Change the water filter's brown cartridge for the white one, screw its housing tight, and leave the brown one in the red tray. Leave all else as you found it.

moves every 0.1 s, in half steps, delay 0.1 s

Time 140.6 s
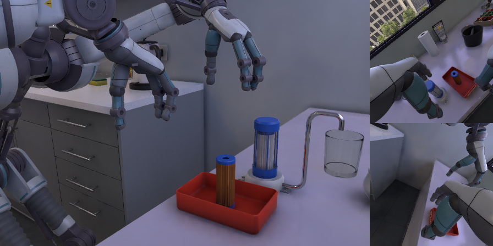C516 R476543416500600500573500569085t521505654i530611655m506611655e359492345 L524528438501600499438501578100t522502653i530381655m506382655e501479574

L500502500
hold
hold
hold
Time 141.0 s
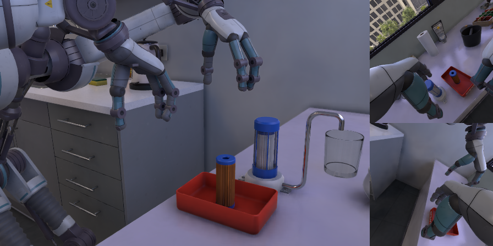C516 R476543416500600500573500569085t521505654i530611655m506611655e359491345 L523528438500600500438500578100t521502653i530381655m506382655e501479575

hold
hold
hold
hold
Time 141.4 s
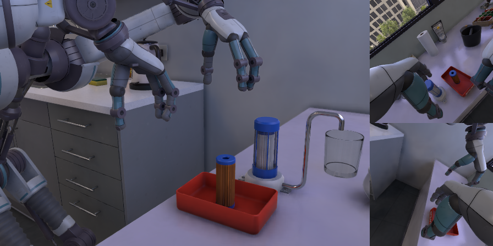C516 R476543416500600500573500569085t521505654i530611655m506611655e359491345 L523528438500600500438500579100t521502653i530381655m506382655e501479575

hold
hold
hold
hold
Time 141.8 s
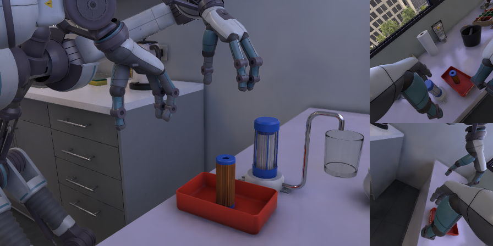C516 R476543416500600500573500569085t521505654i530611655m506611655e359491345 L523528438500600500438500579100t521502653i530381655m506382655e501479574

done
